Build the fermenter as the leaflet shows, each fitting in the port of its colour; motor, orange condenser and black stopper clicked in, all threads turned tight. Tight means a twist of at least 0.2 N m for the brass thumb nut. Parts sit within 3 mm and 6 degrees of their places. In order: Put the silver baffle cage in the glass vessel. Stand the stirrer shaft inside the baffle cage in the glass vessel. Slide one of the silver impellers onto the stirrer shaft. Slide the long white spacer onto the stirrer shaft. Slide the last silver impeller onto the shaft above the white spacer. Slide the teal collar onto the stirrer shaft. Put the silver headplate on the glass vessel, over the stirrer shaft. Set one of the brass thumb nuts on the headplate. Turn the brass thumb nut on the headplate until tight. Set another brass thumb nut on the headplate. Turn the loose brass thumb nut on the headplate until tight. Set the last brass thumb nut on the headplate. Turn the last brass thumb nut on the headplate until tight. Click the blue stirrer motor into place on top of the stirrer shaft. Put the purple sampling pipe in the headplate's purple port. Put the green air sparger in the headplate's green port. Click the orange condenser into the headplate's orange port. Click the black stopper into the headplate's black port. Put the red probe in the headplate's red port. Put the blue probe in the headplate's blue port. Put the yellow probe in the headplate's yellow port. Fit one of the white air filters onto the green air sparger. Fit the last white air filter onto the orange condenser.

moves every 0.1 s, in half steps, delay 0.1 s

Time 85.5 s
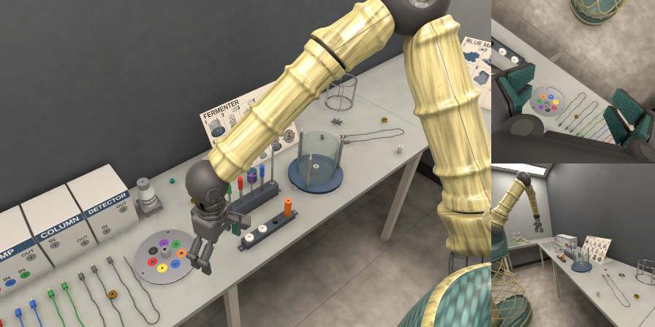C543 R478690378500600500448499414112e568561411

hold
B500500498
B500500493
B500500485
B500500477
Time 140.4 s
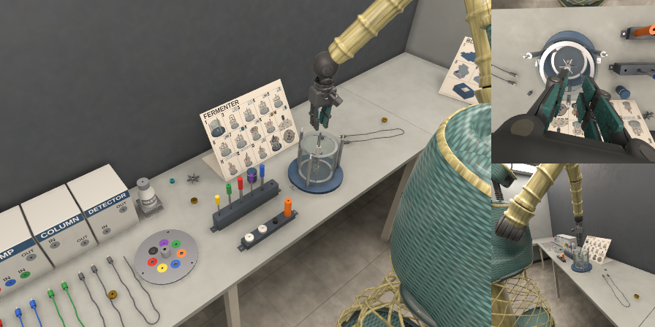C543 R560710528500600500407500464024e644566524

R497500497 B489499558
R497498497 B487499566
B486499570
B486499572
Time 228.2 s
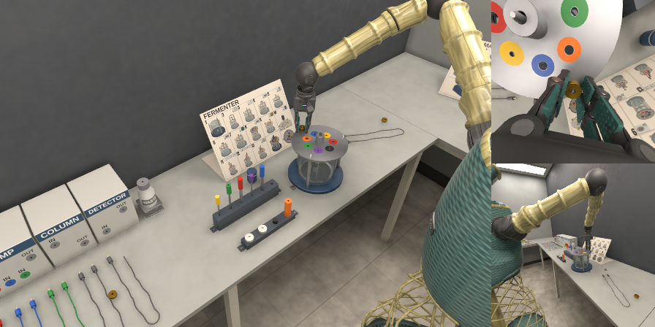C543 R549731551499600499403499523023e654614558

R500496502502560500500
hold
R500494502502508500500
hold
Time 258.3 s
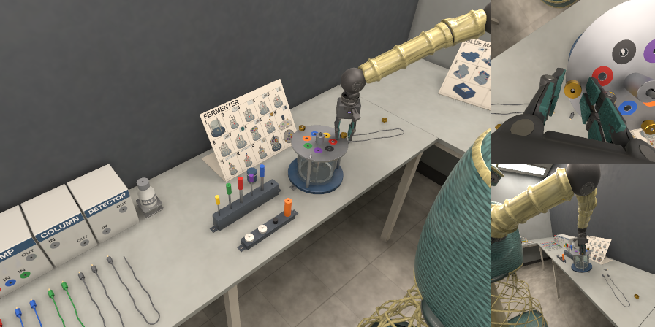C543 R589730538500600500400500503036e697623544

R498500498498396500500e505518505
R498498498498396500500
R500500498500398500500e507516505
R500500498500398500500
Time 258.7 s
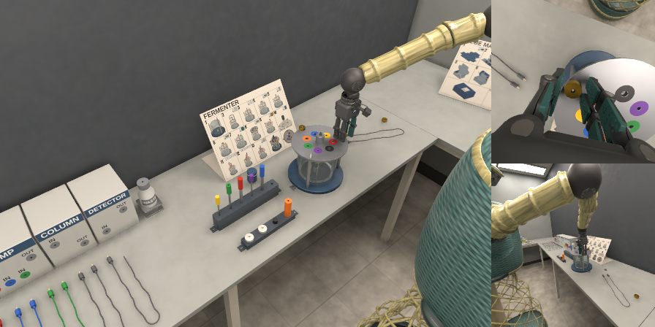C543 R589730538500600499428500430036e698626545

R500500500500396500500e509516504
R500498500500396500500
R500500498500396500500e505514503
R500500498498398500500
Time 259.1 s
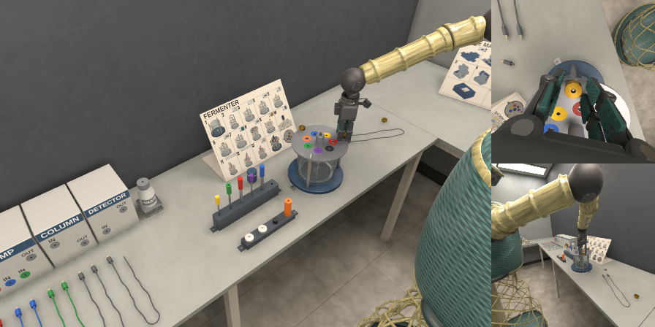C543 R589730538500600500499500400036e700629546

R500500498498402500500e505512503
R498498500500402500500
R500500500500402500500e505512503
R500500498500402500500
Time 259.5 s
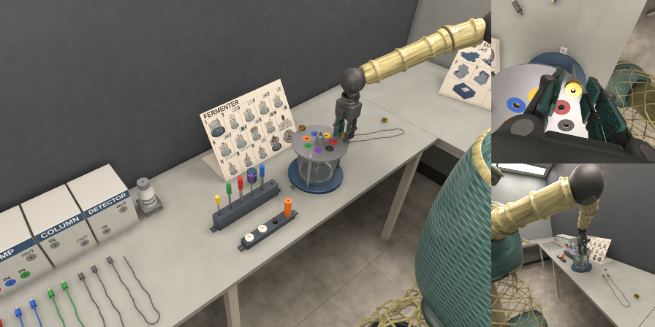C543 R589730538500600500568500427036e700631546

R500500498500400500500e507512503
R500498500500400502500
R500500500498402500500e509512502
R500500498500402500500
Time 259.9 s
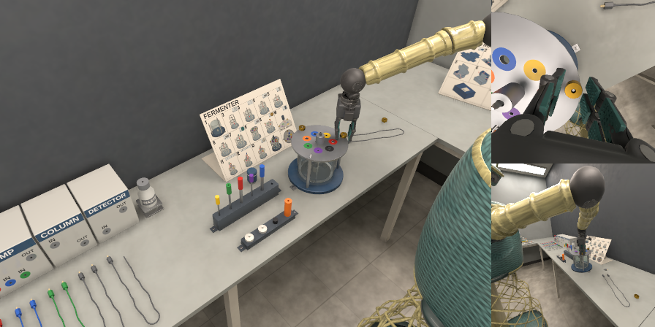C543 R589730538500600500600500494036e701634547

R498500498500402500500e502508502
R498498498500428500500
R500500500500468500500
hold
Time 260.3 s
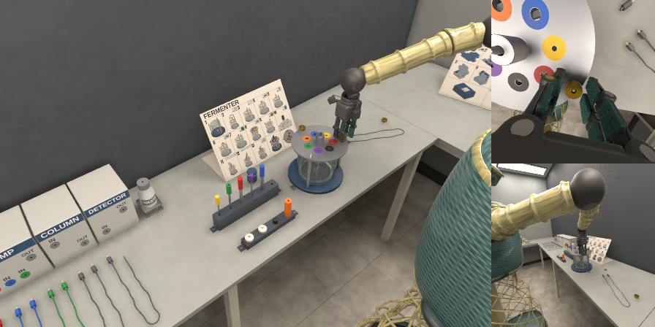C543 R588730538500600500582500558036e702636547

R500500498500500500464
hold
hold
hold
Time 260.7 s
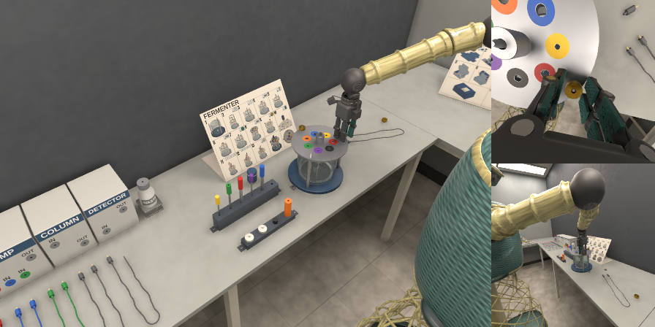C543 R589730538500600500580500560025e702636547

hold
R500498498500526500500
R500498498500568500500e500500500
R500498498500592500500
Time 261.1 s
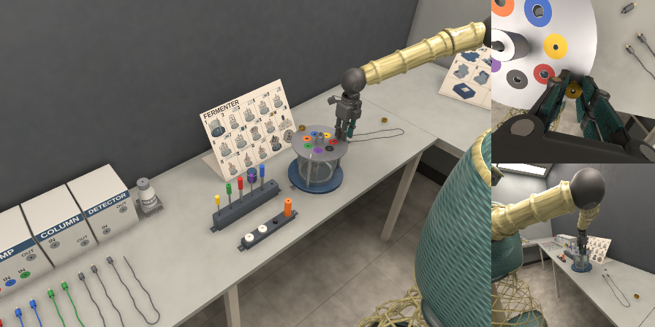C543 R589730538500600500584500554022e702635547

R500498498500598500500e498492498
R498498498500598500500
R498498498500598500500e496492499
R500498498500600500500
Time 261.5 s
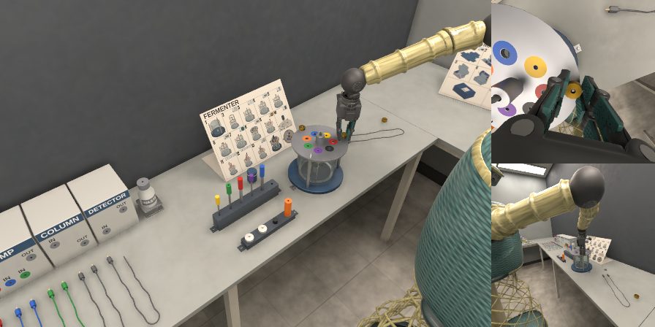C543 R589730538500600500599500485022e701634547

R500498498500600500500e500492498
R500498498500598498500
R500498498500598500500e493492497
R500498498502600500500
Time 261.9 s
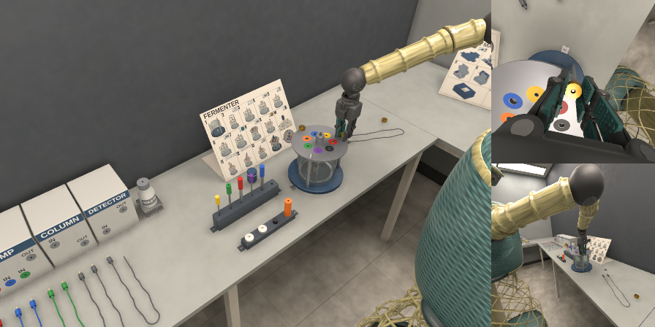C543 R589730538500600500561500421022e701631546

R500498498500602498500e493488497
R500498498500602498500e496492499
R500498498500602500500
R500498498500604498500e493488497
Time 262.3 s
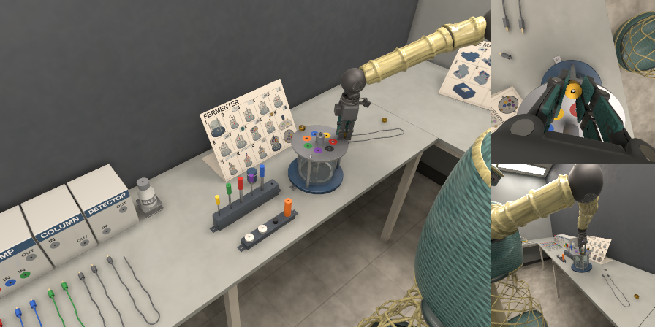C543 R589730538500600500489500401022e700629546

R500498498500604498500
R500498498500604500500e497488497
R500498498502604500500
R500498498500604500500e493486495
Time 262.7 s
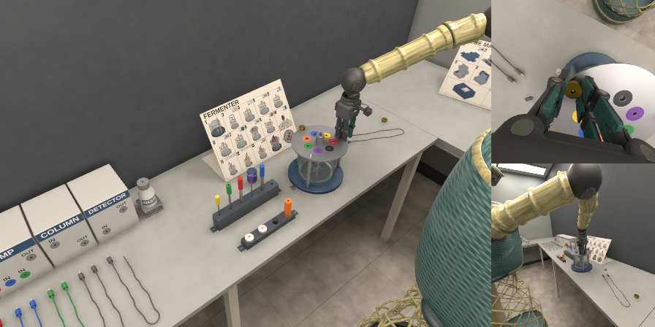C543 R589730538500600500421499438022e699626545

R500498498500604498500e495488497
R500498498500604498500e491486496
R500498500500604498500e493482495
R500498500500592498500
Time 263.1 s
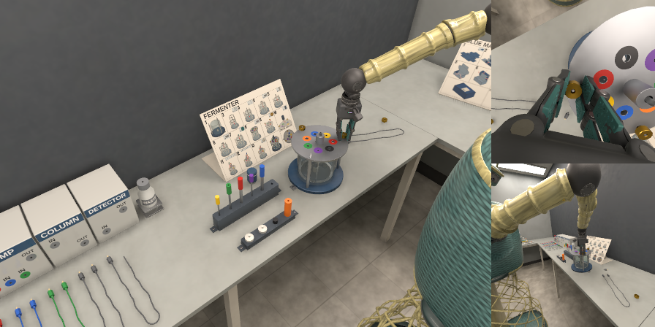C543 R589730538499600500401499513022e698623544

R500498500502554498500e493490497
R500498498500518498500
R500498500500504500500
hold
